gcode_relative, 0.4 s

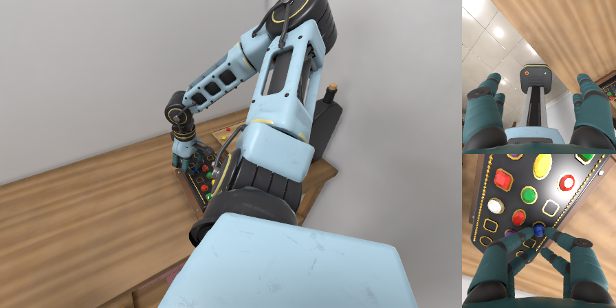R 296 -477 81, 5 -2 -100, 30 95 0, 15, tips 19 -15 131, 19 16 131, -19 10 129, -19 -12 130. L 445 -37 347, 0 0 -100, 0 -100 0, 112, tips 19 66 131, 19 -66 131, -19 -66 131, -19 66 131. Base. Head -77 44. Camera 70 -82 564, 15 -70 -70, -98 -22 0

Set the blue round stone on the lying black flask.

T1 G91 G1 X-0.2 Y-0.1 Z-7.1 A0.0 B0.0 C0.3 S0.1
T1 M100 (index) 0.0 1.3 0.6
